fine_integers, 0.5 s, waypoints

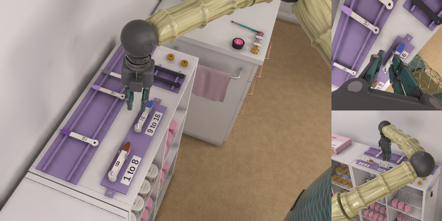R 695 43 83, -1 0 -100, -82 -57 0, 24. Camera 289 515 862, 33 -51 -79, -77 -63 9
69539,4350,8334,27855,-14494,-80,2437

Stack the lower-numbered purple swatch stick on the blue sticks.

76678,3649,8221,31278,-2713,10,2438
